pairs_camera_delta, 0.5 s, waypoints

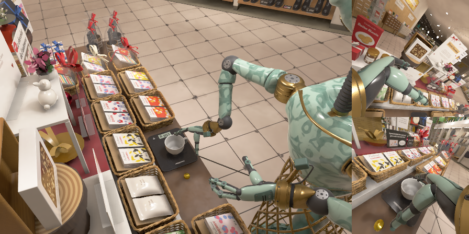R 44 118 1208, -40 85 35, -64 -53 56, 81, tips 13 -22 98, 21 112 91, 3 115 97. L 129 128 701, -50 -48 72, 83 -50 25, 81, tips 13 10 103, 18 -89 104, 3 -89 105. Camera 1046, -2 -72 -70

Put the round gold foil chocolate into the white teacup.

R: position x=+29 y=+41 z=-19 rotation rx=-0.1 ry=-4.2 rz=-4.6 thumb thumb_x=+0 thumb_y=+0 thumb_z=+0 index index_x=+0 index_y=+0 index_z=-1 middle middle_x=+1 middle_y=+0 middle_z=+0 | L: position x=-1 y=+0 z=+0 rotation rx=+0.0 ry=-0.1 rz=+0.0
